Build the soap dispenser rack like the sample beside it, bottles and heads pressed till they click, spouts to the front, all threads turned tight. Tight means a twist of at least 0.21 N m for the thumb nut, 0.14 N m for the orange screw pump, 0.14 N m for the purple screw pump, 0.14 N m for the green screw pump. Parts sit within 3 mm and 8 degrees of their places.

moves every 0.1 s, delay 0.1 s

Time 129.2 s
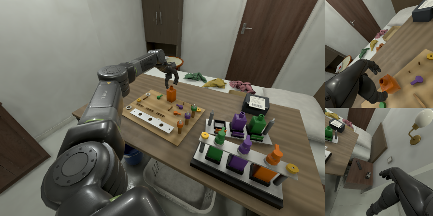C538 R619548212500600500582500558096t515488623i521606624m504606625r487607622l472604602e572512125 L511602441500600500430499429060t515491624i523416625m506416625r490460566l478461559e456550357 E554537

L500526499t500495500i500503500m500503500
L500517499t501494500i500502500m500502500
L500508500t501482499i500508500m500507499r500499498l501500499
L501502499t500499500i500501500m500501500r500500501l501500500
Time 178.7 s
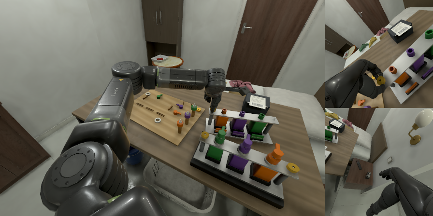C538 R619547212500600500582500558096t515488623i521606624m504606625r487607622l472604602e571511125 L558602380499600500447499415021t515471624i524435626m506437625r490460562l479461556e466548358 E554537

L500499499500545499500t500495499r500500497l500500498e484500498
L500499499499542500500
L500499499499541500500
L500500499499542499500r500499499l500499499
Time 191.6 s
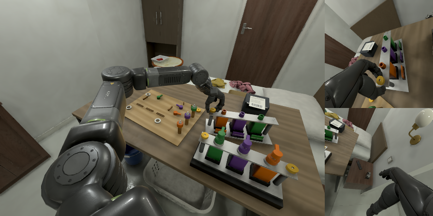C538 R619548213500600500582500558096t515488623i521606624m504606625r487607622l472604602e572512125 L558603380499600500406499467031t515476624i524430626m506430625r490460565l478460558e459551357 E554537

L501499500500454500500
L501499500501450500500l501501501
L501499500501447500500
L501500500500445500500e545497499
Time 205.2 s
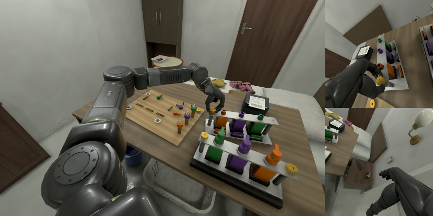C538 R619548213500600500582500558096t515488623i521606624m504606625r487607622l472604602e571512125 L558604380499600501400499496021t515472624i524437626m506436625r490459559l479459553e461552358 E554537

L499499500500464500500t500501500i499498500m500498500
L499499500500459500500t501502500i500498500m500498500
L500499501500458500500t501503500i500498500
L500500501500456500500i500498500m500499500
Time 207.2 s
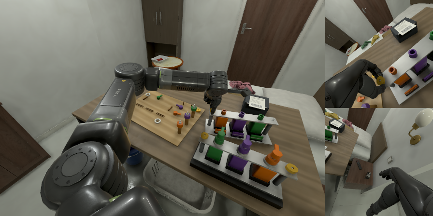C538 R619548213499600500582500558096t515488623i521606624m504606625r487607622l472604602e571512125 L558604380499600500453500412021t516472624i524436626m506435625r490460563l479461557e467549358 E554537

L500499500500547499500r500500497l500500498
L500499500500543499500t499495499i499503499l500500498
L500500500499541500500t500498499i500501499m500502499r500499500l500499500
L500500500499541500500t501500500i500499500m500499500r500500502l500500501e505504500
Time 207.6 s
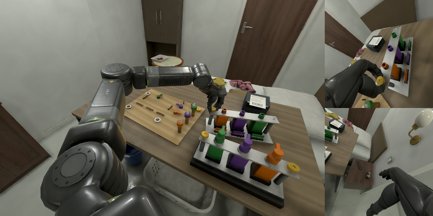C538 R619547212500600500582500558096t515488623i521606624m504606625r487607622l472604602e571511125 L558602380500600501409500459021t516471624i524436626m506435626r490460560l479460554e459549357 E554537

L500499500500537499500t500501500i500499500
L500499500500523499500t499502500i500498500m500498500
L500500499500509500500t499502500i500498500m500497500
Lt500503500i500497500m500497500
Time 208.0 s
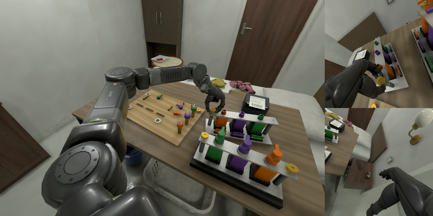C538 R619548212500600500582500558096t515488623i521606624m504606625r487607622l472604602e571512125 L558604380500600500400500506024t516473624i524434626m506434626r491460562l479460555e462552358 E554537

Lt500502500i500497500r500500501l500500501
Lt499501500m500499500r500500502l500500502
L500499500500490500500r500500503
L500500500500475500500l500500502
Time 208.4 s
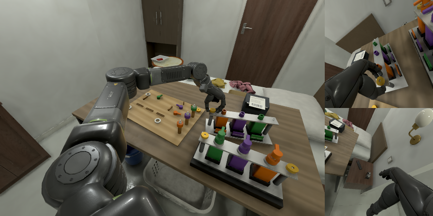C538 R619548212500600500582500558096t515488623i521606624m504606625r487607622l472604602e571512125 L558603380500600500400500507030t516475624i524431626m506431626r491460563l479460556e462552358 E554537

L499499500500464500500l500500502
L499499500500460500500r499500501
L500499500500458500500l500500501
L501499500500456500500l500500501
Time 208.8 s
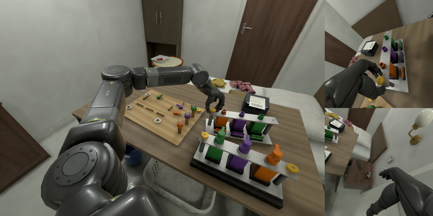C538 R619548212500600500582500558096t515488623i521606624m504606625r487607622l472604602e572512125 L558603380500600500406499465030t515476624i524430626m506431625r490460565l478461558e459550357 E554537

L501499500500453500500r500499501
L501499500501449500500
L501499500501446500500
L501499500500446500500
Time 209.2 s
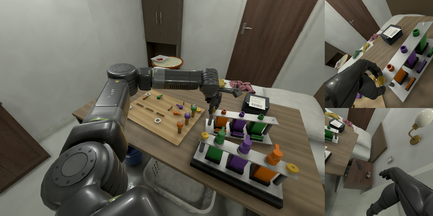C538 R619548212500600500582500558096t515488623i521606624m504606625r487607622l472604602e572511125 L558603380500600500447500415030t515476624i524430626m506431625r490460566l478460559e466549358 E554537

L501500500500445500500
L500500500500445501500t500496500i500505500m500504500
L500500499500444501500t500495500m500505500e552502489
L500500499499457501500t500498500i499506500m500506500e541493489
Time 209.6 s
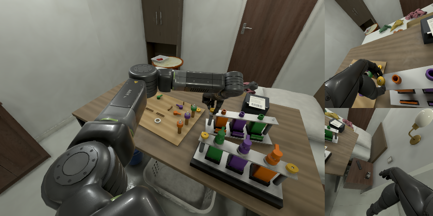C538 R619548212500600500582500558096t515488623i521606624m504606625r487607622l472604602e571511125 L558603380501600500521500402029t515475624i524431626m506432626r490460566l478460559e484550357 E554537

L500500499499497501500t500501500i499506500m500506500
L499499500499533500500t500498499i500501499m500502499e472491507
L498500499500551500500t500493499i500503499m500503498r500500498l501500499
L498500499500555500500t500491498m500503498r500500497l501500497
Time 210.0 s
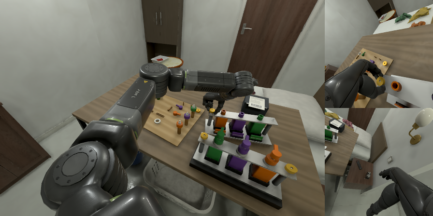C538 R619549213499600500582501558096t515488623i521606624m504606625r487607622l472604602e571512125 L558604380500600500534500406022t515474625i524437626m506436626r490460566l478460559e488548356 E554537

L499499500500555500500i499503499r500500497
L499499500499555500500i499505499r500500497l500500498
L499499500499554499500t498494499r500500497l500500498
L499499500500552499500r500500497l500500498
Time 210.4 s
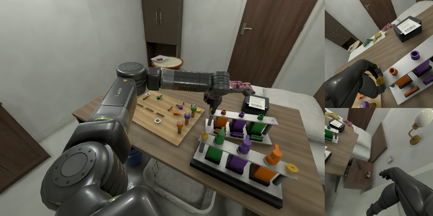C538 R619548213500600500582500558096t515488623i521606624m504606625r487607622l472604602e571512125 L558604380499600500459499409021t517471624i524436625m506436625r490460563l479460556e469549358 E554537

L500500500500547499500i499504499r500500497l501499498
L501500499500544499500
L500500498499542500500r500499498l500499498
L500500498499542500500i499506498e502503500
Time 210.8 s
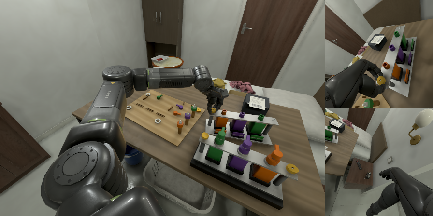C538 R619548213500600500582500558096t515488623i521606624m504606625r487607622l472604602e572512125 L558604380499600500411500455020t516471624i524434626m506437625r490460559l479460554e459551357 E554537

L501500498499540500500t498496499i500505499m501501500
L501500498499515499500t499498500i500502500m500501500
L500499499500485499500t500499500i500499501m500501500r500501501l501500501
L499499499500465500500t500500499i500497500m499499499
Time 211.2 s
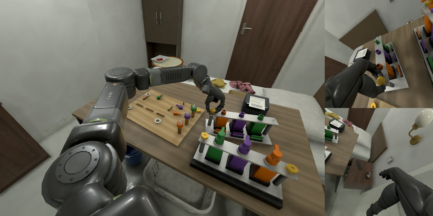C538 R619548213500600500582500558096t515488623i521606624m504606625r487607622l472604602e571512125 L558604380500600500400500499022t516473625i524436626m506436625r490459558l478459552e461553358 E554537

L499500499500459500500t501501499i500496500m500499499
L500500501500458500500t501503500i500496500m500499499
L500500501500456500500t500504500i500495500m500499499
L500500500500452500500i500495500m500499500
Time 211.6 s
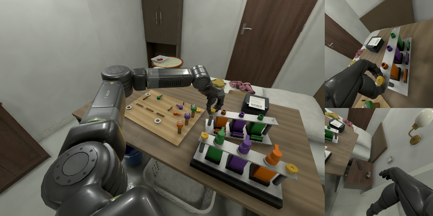C538 R619548213500600500582500558096t515488623i521606624m504606625r487607622l472604602e572512125 L558604380500600500414500449026t516473624i524432626m506433625r490460559l479459553e459550358 E554537

L501500500500449500500t500501500
L501500501500447501500e542494500
L501499501500445501500
L500499500500444501500i499499500
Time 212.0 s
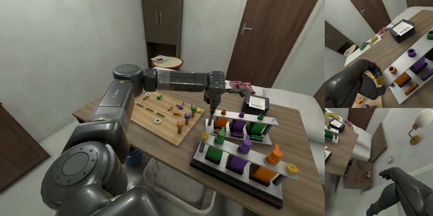C538 R619548213500600500582500558096t515488623i521606624m504606625r487607622l472604602e572512125 L558604380500600499467500405031t516476624i524428626m506432625r490460559l479459553e471550358 E554537

L501500499500445500500t499495500i500506499m501505500r500500507l500502506
L500500499500445501500e551503489
L500499499500465501500i500506500m500505500e534493491
L500499500500505501500t500501500i500504500m500499500
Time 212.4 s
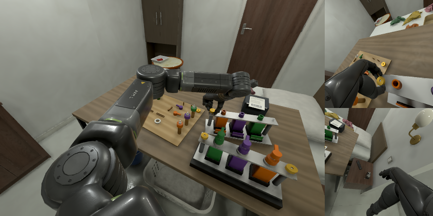C538 R619548213500600500582500558096t515488623i521606624m504606625r487607622l472604602e571512125 L558604380501600500544500410025t515473624i524432625m506435625r490460565l479461558e490550355 E554537

L499500501499538500500i500504500e466492508
L498500500499553500500i500505500
L498499499499555500500i500505500m500501500
L499499499500555500500t499497500i500501500
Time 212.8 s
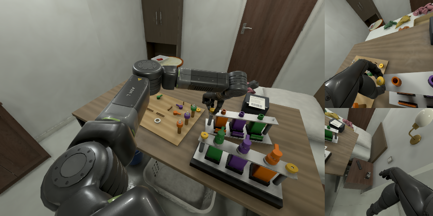C538 R619548212499600500582500558096t515488623i521606624m504606625r487607622l472604602e571512125 L558603380500600500512500401024t516474624i524436626m506434625r490460566l479461559e482547357 E554537

L500500499500555499500t500492499i499503499m500503499r500500498l500500499
L501500498499554499500t500492498i499504498m500503498r500500497l501500497
L500500499499551500500t500492498i499506498m500505498e468501498
L499500500500547499500r500500497l501500497
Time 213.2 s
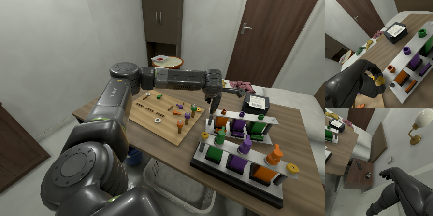C538 R619548212500600500582500558096t515488623i521606624m504606625r487607622l472604602e571512125 L558603380499600500440500420021t516471624i524436626m506435625r490460564l479461558e464549358 E554537

L499500500500544499500t497494499m500505499r500500497
L500500499499543499500r500500497l500500498
L500500498499542500500
L501499498499539500500t498496499i500505499m500501500
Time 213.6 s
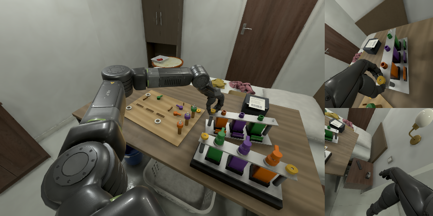C538 R619549213500600500582500558096t515488623i521606624m504606625r487607622l472604602e572512125 L558604380499600501404500471020t517471624i524434626m506438625r491460561l479461555e459551357 E554537

L501499496499526499500t499498500i500502500m500499500
Lt502501500i499500500r500500501l500500501
Lt503501500i500497500m500498500
Lt502502500i500497500m500498500
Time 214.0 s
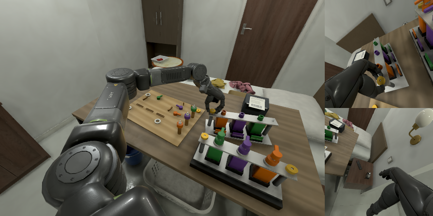C538 R619549213500600500582500558096t515488623i521606624m504606625r487607622l472604602e572512125 L558604380500600500400500507022t514472625i524435626m506436625r491460560l479461554e462553358 E554537

Lt501502500i500497500m500498500
Lt500503500i500496500m500497500
hold
Li500499500m500498500r500500501l500500501
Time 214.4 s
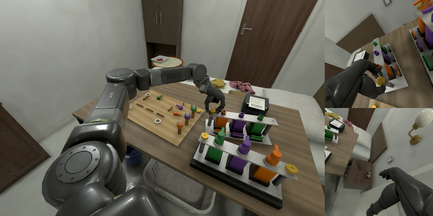C538 R619549213500600500582500558096t515488623i521606624m504606625r487607622l472604602e572512125 L558604380500600500400500507028t516474625i524430626m506433625r491460561l479461555e462553358 E554537

Lr500500502l500500502
Lt499501500m500499500r500499503l500500503
Li500501500r499499503l500500502
Lt499500500r500500502l500500502
Lr500500502
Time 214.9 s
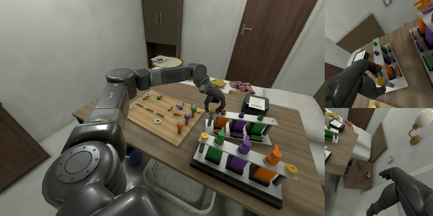C538 R619549213500600500582500558096t515488623i521606624m504606625r487607622l472604602e572512125 L558604380500600500400500507031t515476625i524430626m506431625r490460565l478461558e462553358 E554537

hold
hold
L500500501500493500500
L501500501500483500500
L500499501500472501500
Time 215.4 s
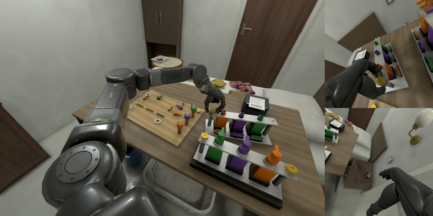C538 R619549213500600500582500558096t515488623i521606624m504606625r487607622l472604602e572512125 L559604380500600500400500501031t515476625i524430626m506431625r490460566l478461559e462553358 E554537

L500499500500465501500
L500500500500461500500i500500499
L501500500500459500500e505502501
L500499500501464500500
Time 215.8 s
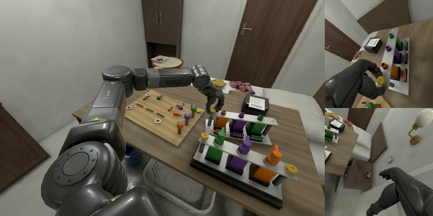C538 R619549213500600500582500558096t515488623i521606624m504606625r487607622l472604602e572512125 L559604380500600500412500453031t515476625i524431625m506431625r490460566l478461559e460551358 E554537

L501499500501479499500m501499500
hold
hold
Lt501494500i500503501m500505500
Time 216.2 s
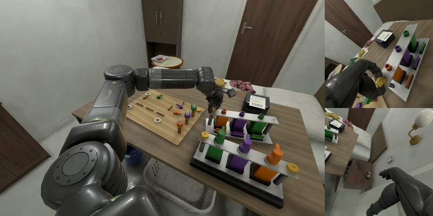C538 R619547212500600500582500558096t515488623i521606624m504606625r487607622l472604602e571511125 L558603380501600500426501432031t514476625i524430625m507430625r490460566l478461559e461550358 E554537

hold
Lt500494500i500504500m500505500
Lt500500499i500506500m500505500
Li500506500m500505500
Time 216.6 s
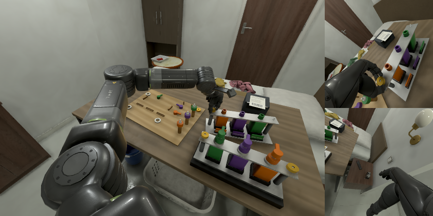C538 R619547212500600500582500558096t515488623i521606624m504606625r487607622l472604602e571511125 L558603380500600500426501432024t515473625i524434625m507435625r490460566l478461559e461550358 E554537

Li500506500m499500500
Lt501488498i499503499m499503499r500500499
Lt502477494i499507497m499507496r500500497l501499498
Lt503473492i498509496m500510495
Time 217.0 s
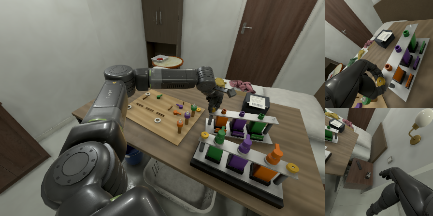C538 R619547212500600500582500558096t515488623i521606624m504606625r487607622l472604602e571511125 L558603380500600500426501432021t514473624i524437626m506437625r490460565l478461559e461550358 E554537

Lt503477493m500509496r500500497l501499497
L500499501500502500500r500500497
L500499501500509500500t503477492i498511496m500510496l500500498
L500499500500516500500r500500497l500500498
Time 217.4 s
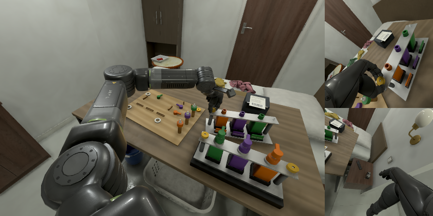C538 R619547212500600500582500558096t515488623i521606624m504606625r487607622l472604602e571511125 L558603380500600500425500434019t514471624i524437625m506438625r490460562l479460556e461551358 E554537

L500499500500519500500t503474491i498513496m499511496l500500498
L501499500500519500500t502473490i498514495m499511495r500500497l500500498
L501499499500519500500t500473490i498515495l500499498
L501499499500519500500r499499498l500499498
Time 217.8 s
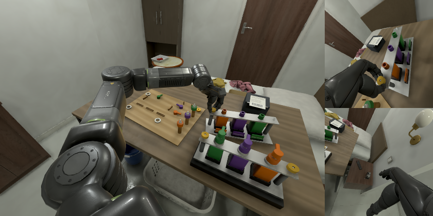C538 R619547212500600500582500558096t515488623i521606624m504606625r487607622l472604602e571511125 L558603380500600500410500456018t519471624i523436625m505440624r491460558l479460553e459551357 E554537

L501499499500520500500t497473490
L501499498500520500500
L501499498500520500500m500508496r500499499l500499499
L500499498500520500500
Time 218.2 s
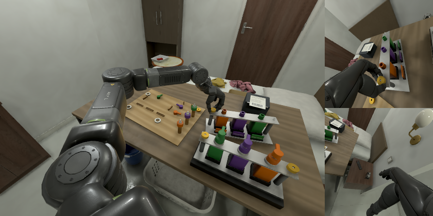C538 R619547212500600500582500558096t515488623i521606624m504606625r487607622l472604602e571511125 L558603380500600500402500481018t519470624i523435626m505440624r490459557l478459552e459552357 E554537

L500499498500520500500t495473489r500499499
L501499498500518500500t496484495i499510497m501505498e507500500
L501499498t499498500i499502500m501501500
L501499498500504500500t499501500i499499500m500499500r500501501
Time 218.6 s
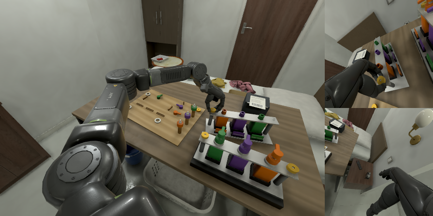C538 R619548212500600500582500558096t515488623i521606624m504606625r487607622l472604602e571512125 L558604380500600500400500506017t520470624i524435626m505440624r490458556l478458551e462554357 E554537

Lt499502500i499499500m500498500
Lt498502500i500498500m500498500
Lt499502500i500497500m500498500
Lt498505500i500494500m501492500r500500502l501502502
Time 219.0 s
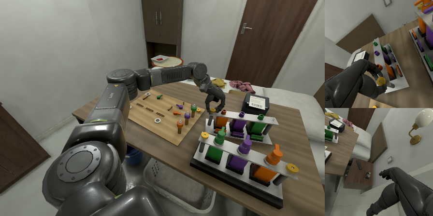C538 R619548212500600500582500558096t515488623i521606624m504606625r487607622l472604602e571512125 L559603380501600500400501508024t520474625i523433626m505437625r490459557l478458551e462554358 E554537

Lt497505499i501496499m501490500r500500504l500501503
Lt497503500m501493501r500501503l500501504
Lt497500500r500501506l500501502
Ll501502504
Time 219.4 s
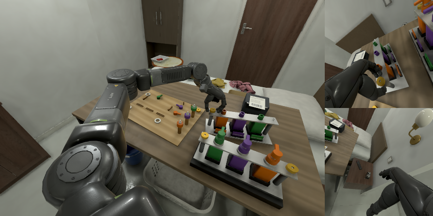C538 R619548212500600500582500558096t515488623i521606624m504606625r487607622l472604602e571512125 L559604380500600500400500508035t517479624i524429625m506428625r490460560l478459555e462554358 E554537

Lr500499503
Lr500500502
Ll500500502
Lr500500501
L499499500500499500500
L499499500500487501500
